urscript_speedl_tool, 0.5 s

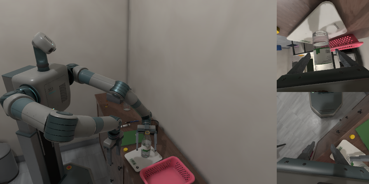R -105 838 768, 0 100 1, 49 0 87, 70. L 94 872 883, -1 42 -91, 100 1 -1, 110. Camera 972, 2 45 89, 100 -5 0

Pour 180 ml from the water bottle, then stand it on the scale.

speedl(in_tool([0.000, 0.000, 0.000, 0.00, 0.00, 0.00]), a=5) # right
rq_move(115) # right
speedl(in_tool([-0.014, -0.001, -0.149, 0.00, 0.00, 0.00]), a=5) # left
rq_move(0) # left
